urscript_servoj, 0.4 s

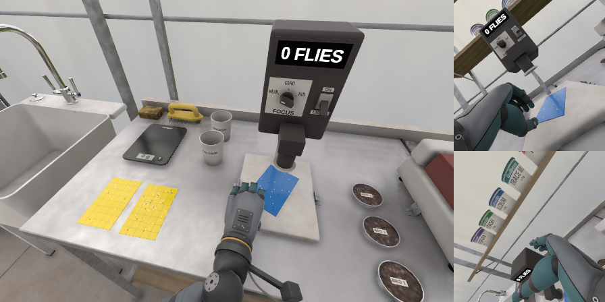R joints 75 61 -1 102 -88 83 -78, 418 -245 501, 35 94 -2, 92 -35 -19, 96, tips 15 -12 123, 21 106 124, 4 106 125, -13 107 122, -28 104 102. L joints 2 14 -54 132 128 66 -129, 411 5 65, 71 -6 -71, -70 6 -71, 20, tips 15 -29 125, 21 -64 125, 4 -64 126, -12 -65 122, -27 -66 110. Torso joints 699. Camera 134 16 487, 72 16 -68, 22 -98 0
servoj([1.3046, 1.0582, -0.0209, 1.7815, -1.5368, 1.4458, -1.3644]) # right
rq_move(0) # right
set_thumb([0.015, -0.012, 0.123]) # right
set_index([0.021, 0.106, 0.124]) # right
set_middle([0.004, 0.106, 0.125]) # right
set_ring([-0.013, 0.107, 0.122]) # right
set_little([-0.028, 0.104, 0.102]) # right
servoj([0.0410, 0.2482, -0.9339, 2.2973, 2.2387, 1.1480, -2.2510]) # left
rq_move(202) # left
set_thumb([0.015, -0.029, 0.125]) # left
set_index([0.021, -0.064, 0.125]) # left
set_middle([0.004, -0.064, 0.126]) # left
set_ring([-0.012, -0.065, 0.122]) # left
set_little([-0.027, -0.066, 0.110]) # left
set_torso([0.699])

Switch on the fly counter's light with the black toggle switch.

servoj([0.0533, 0.1901, -1.0103, 2.2793, 2.0220, 1.1135, -2.1977]) # left
rq_move(143) # left
set_thumb([0.015, -0.016, 0.125]) # left
set_index([0.021, -0.077, 0.125]) # left
set_middle([0.004, -0.078, 0.126]) # left
set_ring([-0.012, -0.078, 0.122]) # left
set_little([-0.027, -0.079, 0.110]) # left
